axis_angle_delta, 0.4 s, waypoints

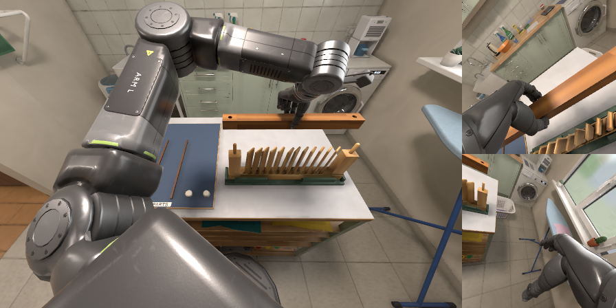R 318 -440 1192, 0 0 -100, 100 0 0, 96, tips 15 -12 123, 21 106 124, 4 106 125, -13 107 122, -28 104 102. L 520 134 1099, 1 0 -100, -82 -58 -1, 32, tips 16 -22 125, 24 -69 125, 7 -69 125, -10 -43 56, -22 -42 51. Base. Head 36 48. Camera 65 44 1412, 53 39 -75, 59 -81 -1

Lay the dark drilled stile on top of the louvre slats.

right position: 0.0 0.1 0.0; rotation: -0.67 -0.73 0.11 0.1; thumb: 0.0 0.0 0.0
left position: -4.2 -5.1 -0.7; rotation: -0.84 -0.47 -0.28 0.9; gripper: 1.8; thumb: 0.1 -2.5 -0.7; index: -0.2 1.3 -0.3; middle: 0.0 1.2 -0.4; ring: 0.0 0.0 0.0; little: 0.0 0.0 0.0
base: -0.1 0.0 0.0
head: 1.1 0.0
